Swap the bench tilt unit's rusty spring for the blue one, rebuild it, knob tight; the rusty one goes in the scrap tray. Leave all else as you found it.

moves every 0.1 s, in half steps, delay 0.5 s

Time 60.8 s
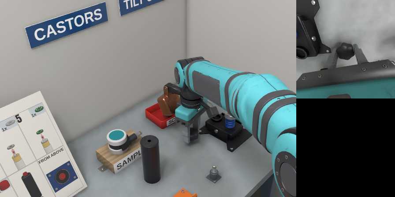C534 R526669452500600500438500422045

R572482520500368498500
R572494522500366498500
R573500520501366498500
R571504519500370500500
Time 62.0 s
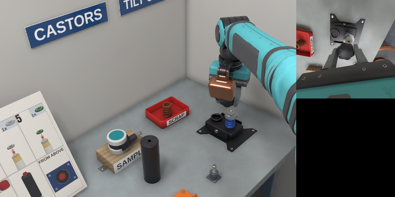C534 R555647462499600500593501463045

hold
R499506496
R501516496
R501516496
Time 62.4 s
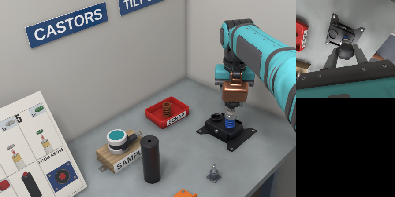C534 R558649462500600500598500482045

hold
R500500498
R500498498500508500500
R500500498500546500500
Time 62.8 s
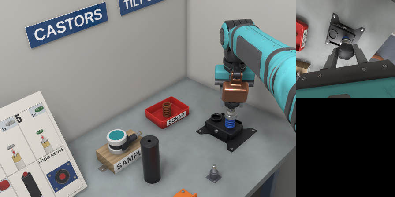C534 R558650462500600500598500482045

R500500498500590500500
R501500498500624500500
R501500497500638500500
R501500497500642500500
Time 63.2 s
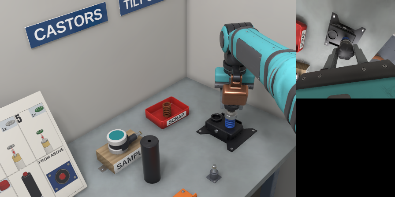C534 R558652462500600500598500482045

R500500497500644500500
R499500497500644500500
R501500498500644500500
R500500498500642500500
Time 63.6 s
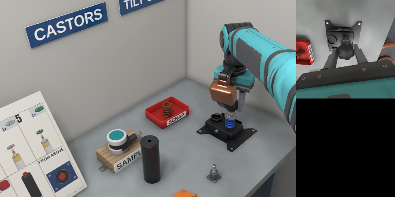C534 R558652462500600500579500438045

R500500498500642500500
R502500498500642500500
R501500497500644500500
R500500497500644500500
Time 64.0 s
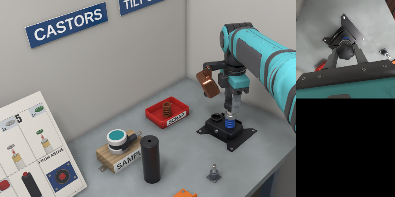C534 R558652462500600500499500400045

R500500497500644500500
R501500498500642500500
R501500498500642500500
R500500498500644500500
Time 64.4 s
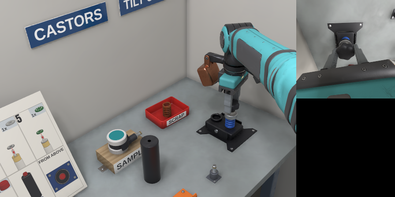C534 R558652462500600500427500432045

R500500498500644500500
R501500498500644500500
R501500497500642500500
R500500497500642500500
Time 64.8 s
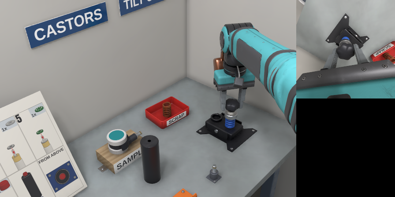C534 R558652462500600500400500497045

R500500497500642500500
R501498498500644500500
R501498498500644500500
R500496498500644500500
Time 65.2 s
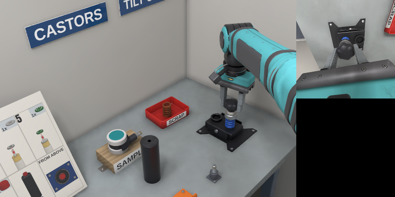C534 R558652462500600500437500577045

R502494498500642500500
R501494497500642500500
R501492497500642500500
R500492497500622500500
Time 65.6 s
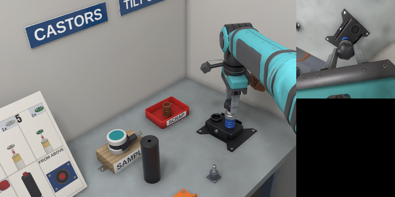C534 R558652462500600500513500599045

R500492497500580500500
hold
hold
hold
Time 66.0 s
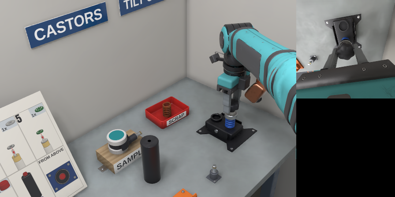C534 R558652462500600500581500558045

hold
R501496498
hold
hold
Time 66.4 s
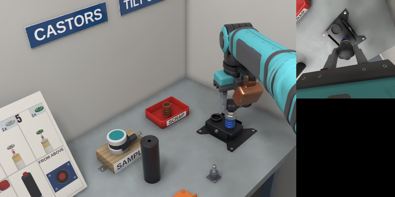C534 R558652462500600500596500527045

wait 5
R501496498500454500510
R501494498500410500509
R501494496500370500500
R500496496500360500500
R501498496500358500500
R500500497500358500500
R501500497500358500500
R501498497500358500500
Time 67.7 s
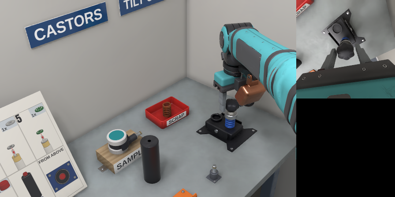C534 R558652462500600500589500545054

R500498498500358500500
R500496498502358500500
R499498497502358501500
R500496496502358501500
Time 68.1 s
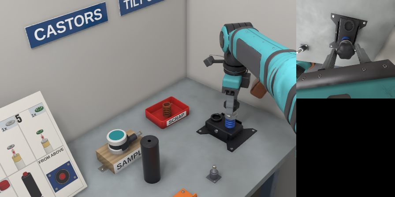C534 R558652462500600499520500598054

R500496497500358500500
R500496497500358500500
R501498497500358500500
R501498498500358500500
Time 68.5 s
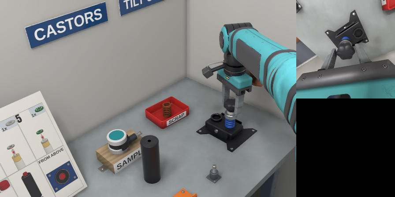C534 R558652462500600500442501581054

R502498498500358500500
R500496498500358500500
R501496498499358502500
R499496497499358502500
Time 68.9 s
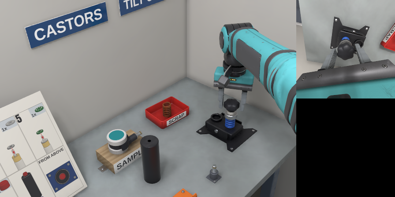C534 R558652462500600500401500514054

R500496497500358500500
R501498497500358500500
R501498497500358500500
R500498498500358500500
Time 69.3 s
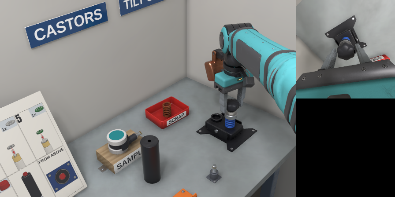C534 R558652462501600500416501445054

R500498498500358500500
R499496498500358500500
R501496498500358500500
R501496498500358500500
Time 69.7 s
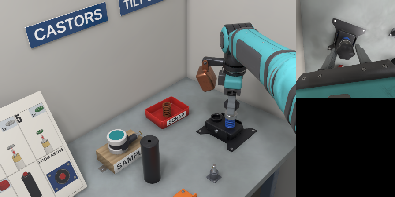C534 R558652462500600500493500400054

R500496497500380500500
R501496497500422500500
R499496496500484500486
R500498498500552500500
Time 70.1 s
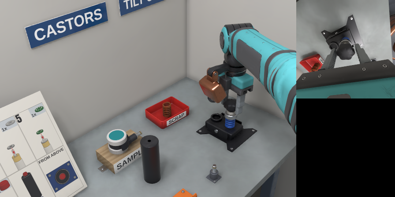C534 R558652462500600500560500420054

R500498498500604500500
R501498498500634500500
R501498497500642500500
R500498497500642500493
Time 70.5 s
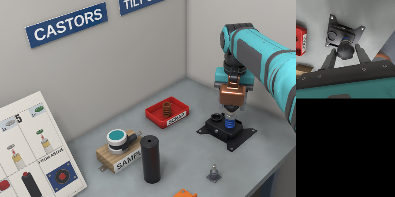C534 R558652462500600500598500480054

R500498497500642500500
R501498498500642500504
R501498496500642500500
R500498498500642500500
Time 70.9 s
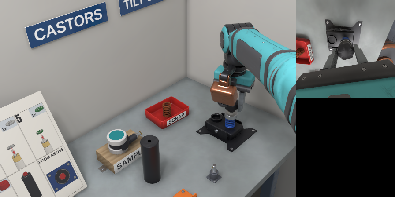C534 R558652462500600500573500432045

R502498498500642500500
R501498498500642500500
R501498497500642500500
R500498497500642500500
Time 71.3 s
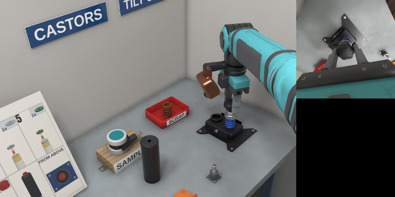C534 R558652462500600500511500401045

R500498497500642500500
R502498496500642500500
R501498496500642500500
R500498498500642500500
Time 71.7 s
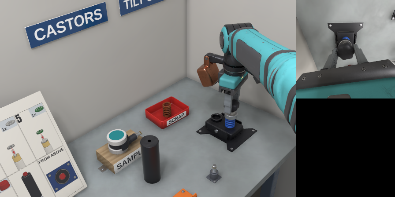C534 R558652462500600500428500431045

R502498498500642500500
R501498497500642500500
R501498497500642500500
R500498497500642500500
